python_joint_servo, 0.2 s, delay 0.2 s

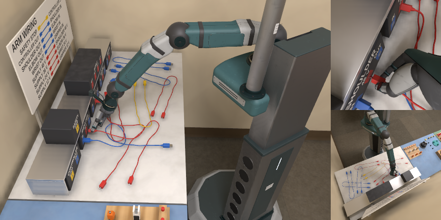R joints -61 82 58 17 110, 381 635 835, -25 71 -66, 65 -38 -66, 4, tips 17 32 124, 17 58 126, 7 45 63. Torso joints 798. Base. Camera -613 862 1814, 64 -39 -66, -51 -86 1
arm.servo_j([-1.065, 1.434, 1.013, 0.297, 1.921])
arm.gripper.move(0.004)
arm.move_thumb(0.017, 0.032, 0.124)
arm.move_index(0.017, 0.058, 0.126)
arm.move_middle(0.007, 0.045, 0.063)
torso.move(0.798)
base.move(0.000, 0.000, 0.000)

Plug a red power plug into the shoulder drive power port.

arm.servo_j([-1.065, 1.445, 0.985, 0.314, 1.921])
arm.gripper.move(0.000)
arm.move_thumb(0.020, 0.053, 0.117)
arm.move_index(0.020, 0.036, 0.117)
